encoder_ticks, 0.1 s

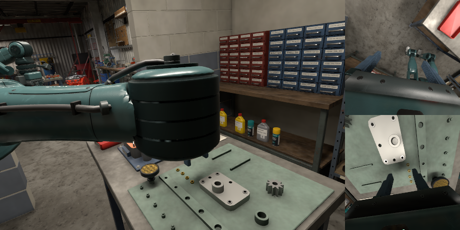R joints 89 72 -95 103 -92 84 -36, 430 -377 78, 0 0 -100, -93 38 0, 52. L joints 98 77 -77 125 104 -106 50, 337 319 214, 0 0 -100, 0 -100 0, 110. Torso joints 409. Base. Camera 11 -631 376, 75 57 -33, 58 -81 -10
3062,2867,967,3225,1007,3005,1637,52,3164,2924,1170,3469,3229,844,2618,110,409,0,0,2048

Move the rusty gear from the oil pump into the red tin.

3064,2794,984,3248,1010,3023,1733,48,3163,2924,1170,3469,3229,845,2618,110,409,0,0,2048
